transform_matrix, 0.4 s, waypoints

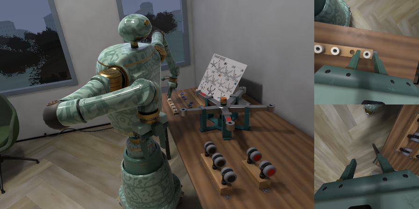R 370 -442 300, 0 0 -100, 42 91 0, 63. L 1 514 68, -29 -17 -94, -50 87 0, 38. Base. Camera 684 -954 737, -44 80 -41, 90 42 -13
right matrix: -0.907 0.420 -0.001 0.370 0.420 0.907 0.003 -0.442 0.002 0.003 -1.000 0.300; gripper: 0.063
left matrix: -0.820 -0.495 -0.288 0.001 -0.466 0.869 -0.167 0.514 0.333 -0.003 -0.943 0.068; gripper: 0.038
base: 0.000 0.000 0.000

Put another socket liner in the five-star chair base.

right matrix: -0.907 0.420 -0.001 0.370 0.420 0.907 0.003 -0.442 0.002 0.002 -1.000 0.300
left matrix: -0.815 -0.503 -0.287 -0.002 -0.473 0.864 -0.171 0.517 0.334 -0.004 -0.943 0.041
